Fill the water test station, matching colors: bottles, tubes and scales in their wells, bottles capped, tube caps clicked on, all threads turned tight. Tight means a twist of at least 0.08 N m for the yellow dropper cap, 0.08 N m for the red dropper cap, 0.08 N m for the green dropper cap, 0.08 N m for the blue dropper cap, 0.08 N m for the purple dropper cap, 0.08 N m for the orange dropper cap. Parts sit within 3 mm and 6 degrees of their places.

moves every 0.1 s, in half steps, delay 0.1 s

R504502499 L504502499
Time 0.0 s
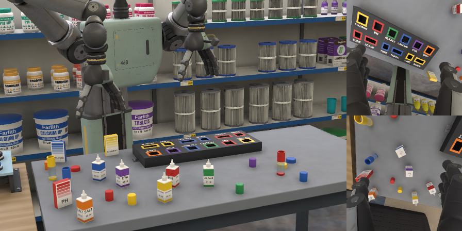C515 R437592634500600501577500564126t500425645i523574647m500574647r477574647e375496661 L518573680501600500423501436126t500576645i523426647m500426647r477426647e538490750

E510502
E535507
E567513
E590518
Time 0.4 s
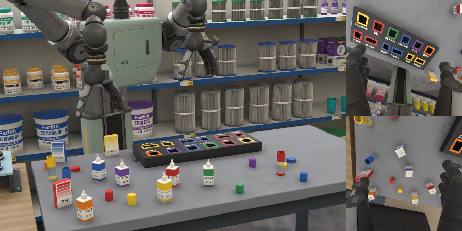C515 R437592634500600501577500564126t500425645i523574647m500574647r477574647e375496661 L518573680501600500423501436126t500576645i523426647m500426647r477426647e538490750

E594519
E576515
hold
hold
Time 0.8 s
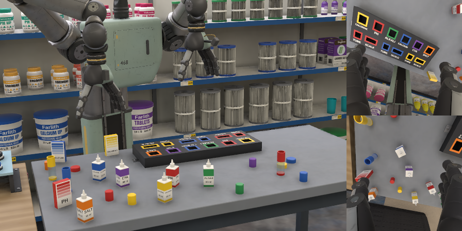C515 R437592634500600501577500564126t500425645i523574647m500574647r477574647e375496661 L518573680501600500423501436126t500576645i523426647m500426647r477426647e538490750

hold
hold
hold
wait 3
R504494498e478492511 L504494498e503482513
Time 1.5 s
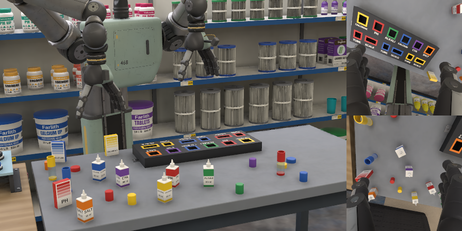C515 R437592634500600501577500564126t500425645i523574647m500574647r477574647e375496661 L518573680501600500423501436126t500576645i523426647m500426647r477426647e538490750

R504480498e478480511 L504482498e503470513
R503470500e478470511 L504470498e503458513
R503460500e477462512 L503460500e501452514
R504452498e477458515 L503452500e497448516
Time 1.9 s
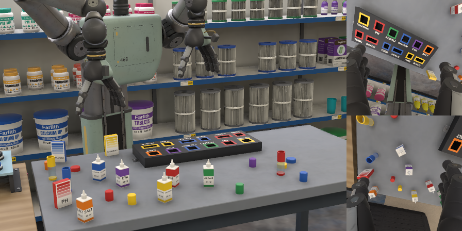C515 R437587634500600501577500564126t500425645i523574647m500574647r477574647e375492661 L518568680501600500423501436126t500576645i523426647m500426647r477426647e538485750

R504452498e477460515 L504454498e497448516
R504458498e477462512 L504460498e500450513
R504462498e477462509 L503462497e503452513
R504462498e477462509 L503464497e503452513
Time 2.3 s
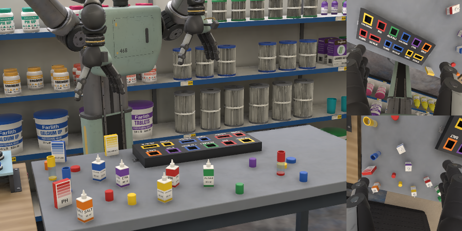C515 R436577634500600501577500564126t500425645i523574647m500574647r477574647e375482662 L518558680501600500423501436126t500576645i523426647m500426647r477426647e537476751

R504466498e477464509 L504466498e503452513
R504464498e477464509 L504466498e504452514
R504462498e475460511 L504462498e504450514
R504458498e477458512 L504458498e501448514
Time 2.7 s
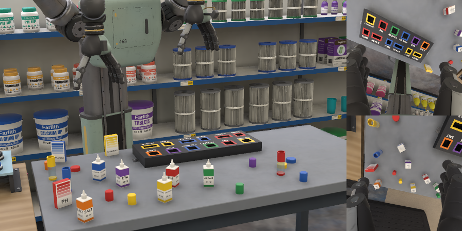C515 R436568634500600501577500564126t500425645i523574647m500574647r477574647e375474661 L518549680501600500423501436126t500576645i523426647m500426647r477426647e538467750

R504460501e475460511 L504462498e501450514
R506460499e475462511 L504462498e501450514
R504464498e475464511 L504464498e504452514
R504462498e475462511 L504462498e503452515
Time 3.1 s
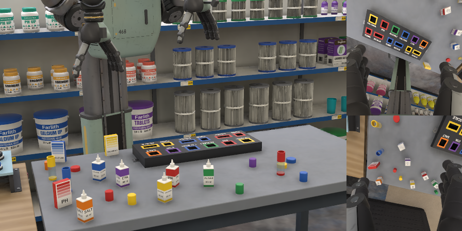C515 R437559634500600501577500564126t500425645i523574647m500574647r477574647e375464661 L518540680501600500423501436126t500576645i523426647m500426647r477426647e538458750

R504462498e475462511 L504462498e503450515
R504468498e475466508 L504470498e505454512
R504480498e476472507 L504480498e508462512
R504492498e475486508 L503492497
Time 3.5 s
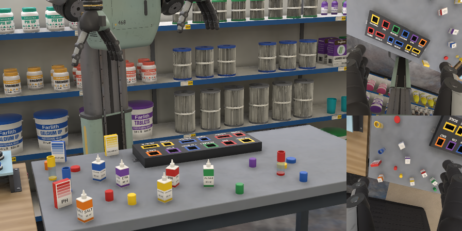C515 R436550634500600501577500564126t500425645i523574647m500574647r477574647e375455661 L518531680501600500423501436126t500576645i523426647m500426647r477426647e538449750

hold
hold
hold
hold
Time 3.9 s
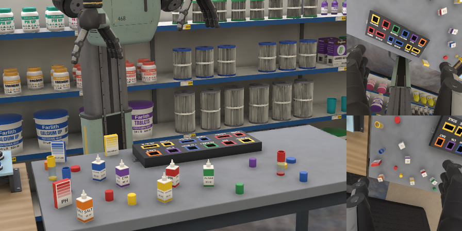C515 R436549634500600501577500564126t500425645i523574647m500574647r477574647e375453661 L518530680501600500423501436126t500576645i523426647m500426647r477426647e538447750

hold
B505500494
B514500481
B526500466
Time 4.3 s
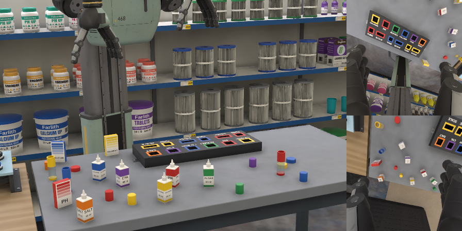C515 R436549634500600500578500563126t500425645i523574647m500574647r477574647e375453660 L517530680501600500423501436126t500576645i523426647m500426647r477426647e539447749

B536500454
B544499445
B547498440
B547498440
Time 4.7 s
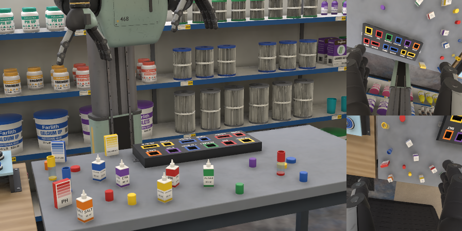C515 R425549622500600501586500550126t500425645i523574647m500574647r477574647e368453657 L513530654501600500414501449126t500576645i523426647m500426647r477426647e544447715

B545499441
B539499449
B529499462
B519499474
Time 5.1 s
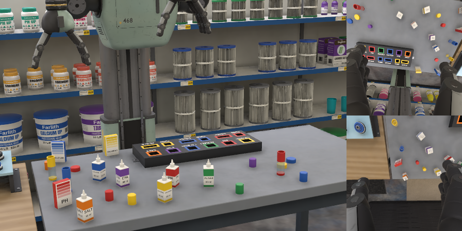C515 R411549611500600501594500535126t500425645i523574647m500574647r477574647e360454657 L503530628501600500407501464126t500576645i523426647m500426647r477426647e545447686

hold
hold
hold
hold
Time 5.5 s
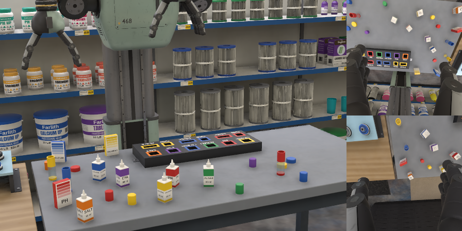C515 R408549610500600501595500532126t500425645i523574647m500574647r477574647e359453657 L500530624501600500406501467126t500576645i523426647m500426647r477426647e545447683

hold
hold
hold
hold
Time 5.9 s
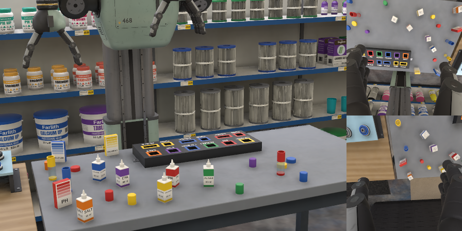C515 R408549610500600501595500532126t500425645i523574647m500574647r477574647e360453657 L500530625501600500406501467126t500576645i523426647m500426647r477426647e544447683

hold
hold
R504502499 L504502499
R502504494
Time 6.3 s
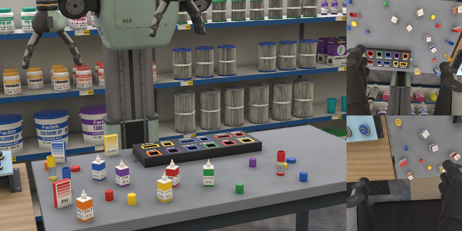C515 R408549610500600501595500532126t500425645i523574647m500574647r477574647e360453657 L500530625501600500406501467126t500576645i523426647m500426647r477426647e544447683

R499504491
R492502491499502497500
R486500491499504497500
R479500493499506497500e462508536
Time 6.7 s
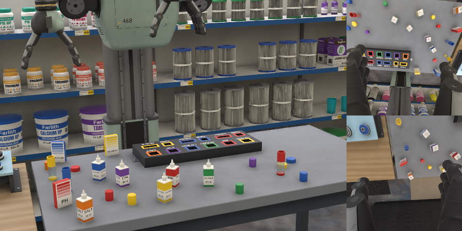C515 R407549609501600500595499532126t500425645i523574647m500574647r477574647e359454657 L501530624501600500406501467126t500576645i523426647m500426647r477426647e544447683

R474500491498506495500e459510541
R472502490496506494500e453518543
R468504489496506494500e449524544
R464508488498508493500e447528545
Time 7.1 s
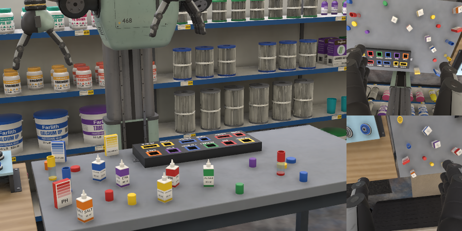C515 R400549608505600498596496527126t500425645i523574647m500574647r477574647e352457663 L500530625501600500406501467126t500576645i523426647m500426647r477426647e544447683

R464512488499508491500e446532547
R463516490497508490500e445538549
R463520491498506489500e443544550
R464524494498506487500e445550549
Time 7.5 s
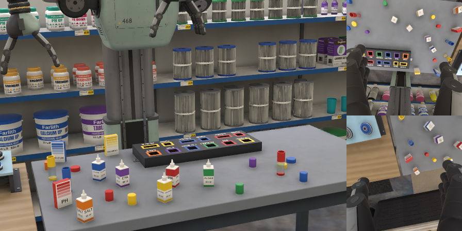C515 R392551606511599495597490522126t500425645i523574647m500574647r477574647e345462667 L500530624501600500406501467126t500576645i523426647m500426647r477426647e544447683

R470530494498504487500
R479538495498502487500
R486544493500502487500e458560536
R496548492501500485500e462566529
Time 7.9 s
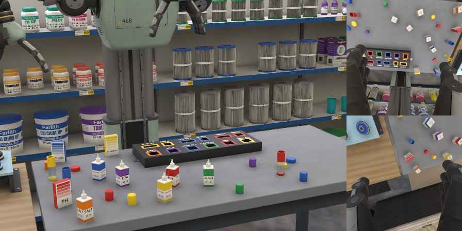C515 R385558606522597493596479520126t500425645i523574647m500574647r477574647e336473672 L500530625501600500406501467126t500576645i523426647m500426647r477426647e544447683

R508552490499496485500e466572524
R516556491499492485500e475570519
R527560495501488485500e483560513
R538560494500486487500e491542508
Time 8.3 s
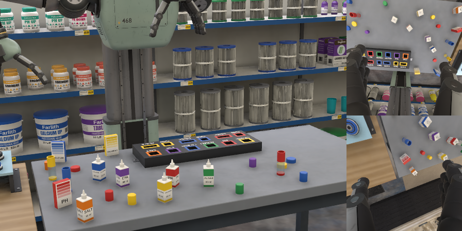C515 R385569606534594495592468522126t500425645i523574647m500574647r477574647e330493673 L500530625501600500406501467126t500576645i523426647m500426647r477426647e544447683

R548556491499484489500e499532497
R556556492499482489500e501528492
R562552492499478489500
R568550494498476493500
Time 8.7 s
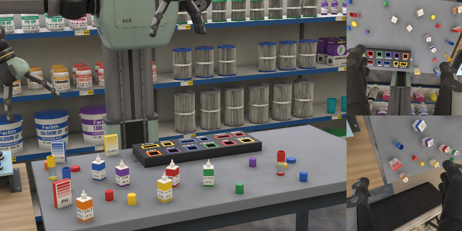C515 R395582606544590500585459533126t500425645i523574647m500574647r477574647e330508667 L501530625501600500406501467126t500576645i523426647m500426647r477426647e545447683

R570548492498474495500e513522475
R573542491495472496500e517510470
R569534490494470500500e521502463
R565534495495468502500e525502464
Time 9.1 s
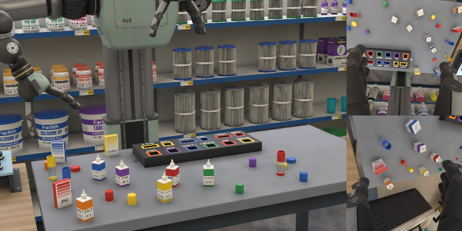C515 R410592606547588507574456551126t500425645i523574647m500574647r477574647e336517657 L500530625501600500406501467126t500576645i523426647m500426647r477426647e544447683

R561528494492468504500e526494462
R556524492491468508500e528488463
R547518486490468509500e529486464
R539516486490470511500e528478467
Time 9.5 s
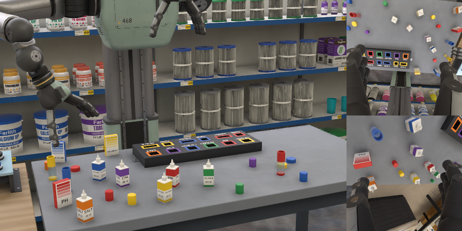C515 R423597604542590514560461570126t500425645i523574647m500574647r477574647e346517644 L501530625501600500406501467126t500576645i523426647m500426647r477426647e544447683

R530512485489470513500e527472469
R524506481489472513500e526470473
R516502478488474515500e525468477
R508502475488474517500e524462481 Le511486510
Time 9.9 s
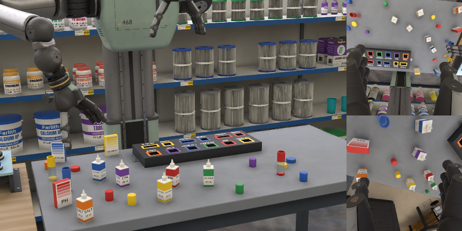C515 R429599601529595514543474586126t500425645i523574647m500574647r477574647e358511633 L501530624501600500406501467126t500576645i523426647m500426647r477426647e544447683

R503500473488478517500e518462485
R499496472488480515500e516460491
R495492471488482515500e513462494
R493490472488484515500e510464497
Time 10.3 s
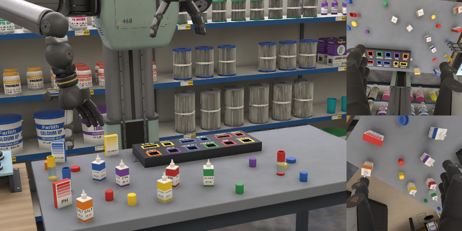C515 R429599595515598509530487595126t500425645i523574647m500574647r477574647e366503628 L501530625501600500406501467126t500576645i523426647m500426647r477426647e544447683

R491492476491486514500e506464500
R491490476492488512500e506464502
R493490478492492510500e501470504
R494492481495494509500
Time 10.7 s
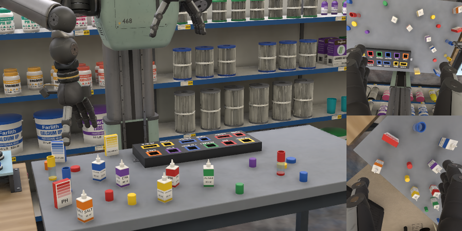C515 R426596590506600504521495598126t500425645i523574647m500574647r477574647e370498626 L500530625501600500406501467126t500576645i523426647m500426647r477426647e544447683

R495494484496494507500
R496496488496496505500
R498500493499498504500
hold
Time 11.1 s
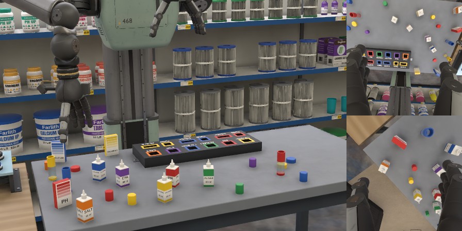C515 R424594587501600500517500599126t500425645i523574647m500574647r477574647e372495625 L501530625501600500406501467126t500576645i523426647m500426647r477426647e544447683

hold
hold
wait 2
R506506496
R506506494
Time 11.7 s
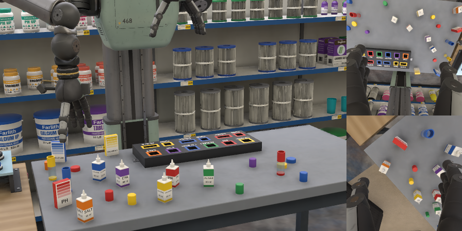C515 R424594587500600500517500599126t500425645i523574647m500574647r477574647e372495625 L500530625501600500406501467126t500576645i523426647m500426647r477426647e544447683

hold
hold
hold
R506510489500504500500t500503500i500497500m500497500r500497500 L506514496t500497500i500503500m500503500r500503500
R509520480500508500500t500506500i500494500m500494500r500494500 L508530494500496500500t500493500i500507500m500507500r500507500
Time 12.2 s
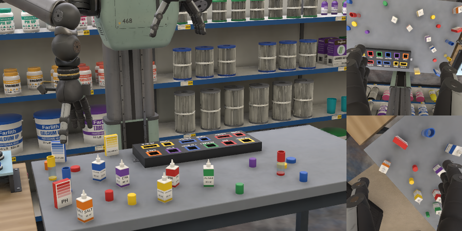C515 R424595587500600500517500599126t500425645i523574647m500574647r477574647e373495625 L501530625501600500406501467126t500576645i523426647m500426647r477426647e544447683

R515536463500522500500t500509500i500491500m500491500r500491500 L516552491500488500500t500490500i500510500m500510500r500510500
R520550448502536501500t500511500i500490500m500490500r500490500e526520486 L522572486500480500500t500489500i500510500m500510500r500510500
R525564434502550501500t500510500i500489500m500489500r500489500e543526481 L527594484499466502500t500490500i500510500m500510500r500510500
R528574425500558500500t500508500i500489500m500489500r500489500 L531612483499454502500t500492500i500511500m500511500r500511500
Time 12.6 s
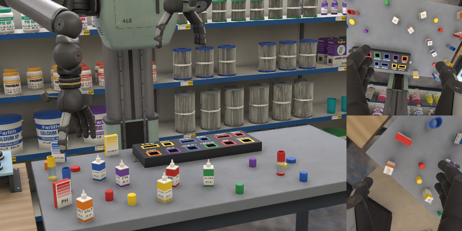C515 R427603578500600500537499593110t500435646i523563647m500563647r477563647e384501620 L503543623501600500410501456110t500565645i523437647m500437647r477437647e550456677

R526570431500554500500t500506499i500489499m500489499r500489499 L533618484501448503500t500494500i500511500m500511500r500511500
R521556444500544500500t500506499i500489499m500489499r500489499 L532618486500448500500t500494500i500511500m500511500r500511500
R512540460497528501500t500506500i500489500m500489500r500489500 L532620488500448500500t500494500i500511500m500511500r500511500
R507526473497512501500t500507499i500489500m500489500r500489500 L530622487499448502500t500493500i500511500m500511500r500511500
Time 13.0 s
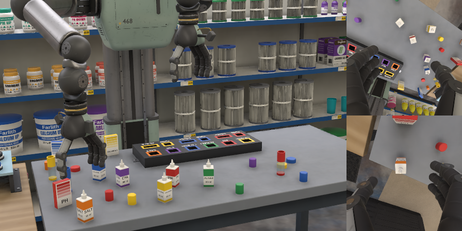C515 R432615566500600501567499575092t500442645i523551646m500551646r477551646e396510617 L510566620501600500430501429092t500558646i523448647m500448647r477448647e555468671

R505514485t500509499i500489500m500489500r500489500 L530622485499448502500t500492499i500511500m500511500r500511500e524570481
R504506493500500500500t500510500i500488500m500488500r500488500 L533620484500448500500t500491499i500512500m500512500r500512500e517570482
Rt500510500i500488500m500488500r500488500 L533620484498448499500t500490500i500512500m500512500r500512500e517574487
Rt500510500i500495500m500495500r500495500 L529616484498452499500t500490500i500505500m500505500r500505500e514574490
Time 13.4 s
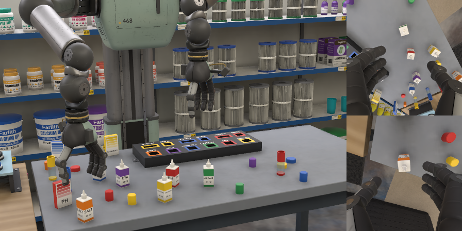C515 R433618563500600500571500571071t500450645i523539646m500539646r477539646e400513616 L516592618500600501464501407072t500551645i523461647m500461647r477461647e559486665

R501504496t500510500i500495500m500495500r500495500 L523600489500462500500t500490500i500505500m500505500r500505500e512560496
Rt500510500 L515582493499474502500t500490500
Rt500511500 L508560496500486500500t500489500
Rt500511498i500494499m500494499r500494499 L503536497t500495499i500504499m500504499r500504499
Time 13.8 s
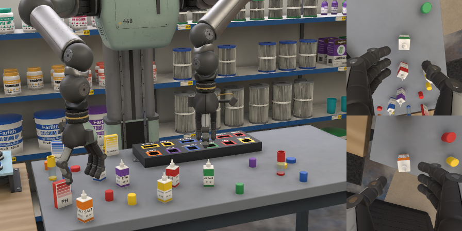C515 R433618563500600500571500571054t500460645i523532647m500532647r477532647e399513616 L521614616500600500493500400055t500540645i523468647m500468647r477468647e559502662

Rt500501500i500499500m500499500r500499500 L501520498t500482496i500511498m500511498r500511498
Rt500501500 Lt500498500i500501500m500501500r500501500
Rt500500501 Lt500496500i500501500m500501500r500501500
Lt500503502i500495501m500495501r500495501
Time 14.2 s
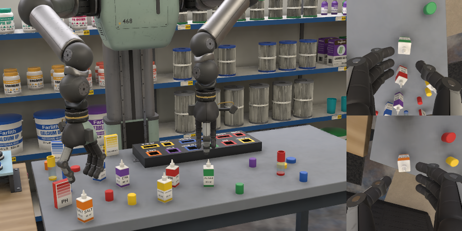C515 R433618563500600500571500571045t500467645i523529646m500529646r477529646e399513616 L521618616500600500495500400037t500529644i523474646m500474646r477474646e558505662

hold
Rt500501500 Lt500502500
L503504497t500501500
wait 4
L503506497
R502506494 L504508495
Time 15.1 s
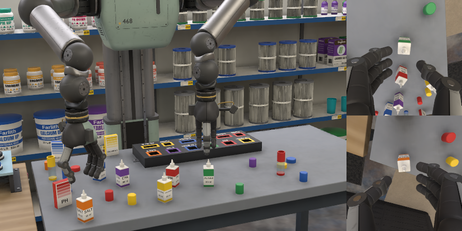C515 R433618563500600500571500571044t500468645i523530646m500530646r477530646e399513616 L521618616500600500495500400043t500531645i523471647m500471647r477471647e558506662

L504506495
R502504494
hold
hold
R501514496 L503514497
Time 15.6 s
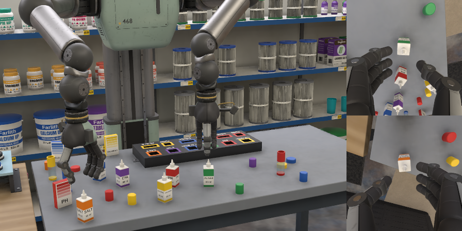C515 R433618562500600500571500571044t500468645i523530646m500530646r477530646e400513616 L521619616500600500494500400043t500531645i523471647m500471647r477471647e558506662

R501528496 L505528498
R503546497 L504546499500498500500
R503560497 L504560499
R502566494 L503566499
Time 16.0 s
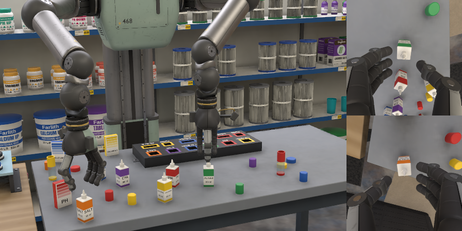C515 R433625563500600500570500571044t500468645i523530646m500530646r477530646e401517616 L521625616500600500495500400043t500531645i523471647m500471647r477471647e557509661

R502564494500498500500t500502500i500499500m500499500r500499500 L503564499t500498500i500502500m500502500r500502500
R501550496t500505500i500495500m500495500r500495500 L501550498t500495500i500506500m500506500r500506500
R501534496t500509500i500492500m500492500r500492500 L503532497t500491500i500505500m500505500r500505500
R502518494t500505500i500497500m500497500r500497500 L503518497t500495500i500505500m500505500r500505500
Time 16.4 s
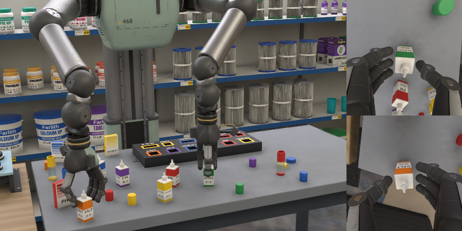C515 R433636563500600500570500572040t500470645i523527646m500527646r477527646e406525617 L521637616500600500495500400038t500529645i523473647m500473647r477473647e555518661

R502508494t500512497i500494499m500494499r500494499 Lt500495500i500505500m500505500r500505500
Rt500501500i500499500m500499500r500499500 Lt500495500i500505500m500505500r500505500
Rt500503500i500496500m500496500r500496500 Lt500492498i500504499m500504499r500504499
Rt500507498i500497499m500496499r500497499 Lt500477490i500510496m500512496r500510496
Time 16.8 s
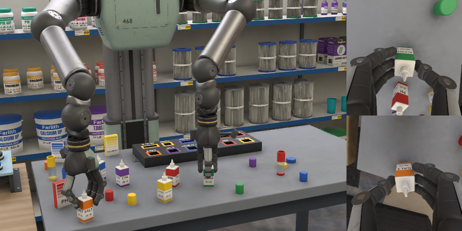C515 R433637563500600500570500572030t500477644i523522646m500524646r477523646e406526617 L522638616500600500495500400029t500524645i523479647m500477647r477479647e554519661

Rt500525490i500488496m500487496r500488496 Lt500466482i500517493m500519493r500516493
Rt500538479i500481493m500480493r500481493 Lt500473487i500514495m500517494r500512496
Rt500534481i500484494m500479492 L501502498t500482493i500509498m500521493r500505499
R501494496t500525488i500492498m500473491r500488497 L501494498t500493498i500499502m500518496r500497503
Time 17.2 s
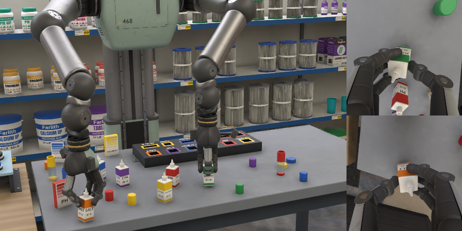C515 R433637563500600500570500572024t500487641i523509642m500529647r477514643e406526617 L522638616500600500495500400025t500514641i523487643m500471648r477492642e554519661

R501482496t500513495i500501502m500475494r500498501 L503480497t500495499i500497502m500516496r500495503
R502462494t500506499i500507504m500477495r500504503 L503462497t500497499i500495502m500515496r500494502
R503444497t500501501i500510504m500480496r500507503 L503444499t500499500i500493502m500513497e522444503
R503422497t500497501i500510503m500483496r500511503 L503422497t500501500i500491502m500512497r500496500
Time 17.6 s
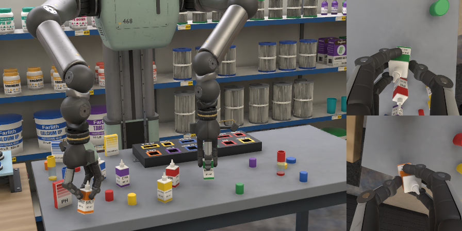C515 R433630563500600500570500572025t500488642i523508643m500531649r477510644e404523617 L522631616500600500495500400027t500516643i523487645m500472648r477487645e556516661

R501412496t500496502m500485497r500513504 L501412496t500501501i500492502r500496501
R501420496t500497501m500487497e457432502 L501420498i500496501m500514496r500496501
R503434497t500498501m500490498r500506502e463446504 L503434499t500497499i500501500m500515496r500498501
R503456497i500504501r500501500e470462507 L503456497t500494498i500503499r500501500
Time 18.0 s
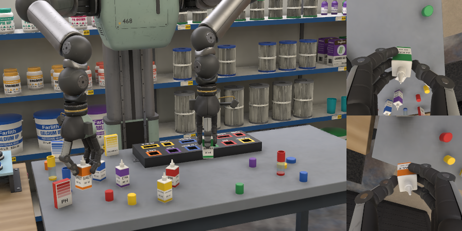C515 R432610563500600499570500571028t500481645i523516645m500526648r477521647e397508616 L521611616500600499495499400028t500520645i523481646m500475647r477483645e560500663

R504474495r500499499 L504474495t500493498i500502500
Ri500503501m500491497 L501490496
R502500494i500500501 Li500500501m500512497
Rt500503499i500498500m500491497 Lm500511497
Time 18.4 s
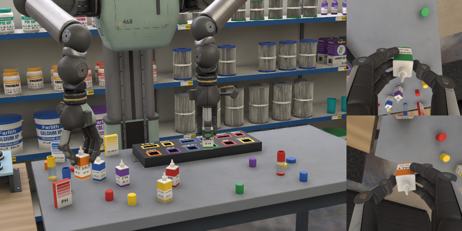C515 R433607563500600500570500571028t500479645i523519646m500524647r477519646e396506616 L521607616500600500495500400027t500521645i523482646m500476647r477484645e561498664

Rt500505498 Lt500493498i500499500r500499500
Rt500506498 Lt500495499m500509498 B499500500
Ri500500499 Lm500508498 B491498500
Rt500506498m500491498 Li500499500m500510497r500499501 B476495500
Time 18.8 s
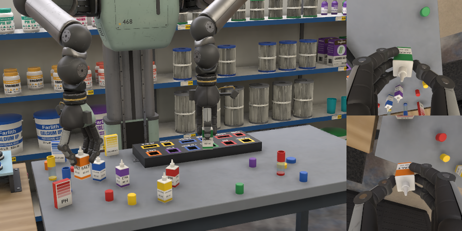C515 R432607563500600500570500571027t500479645i523517646m500524647r477519646e396506617 L521607616500600500495500400028t500521645i523482646m500476647r477484645e561498664

R499500502t500507498 B462493500
Rr500499500 B454492500
Rt500508497i500499500m500490497 Lt500496499i500498501m500509498 B456492500
Ri500498500 Lm500507498r500499500 B466494500
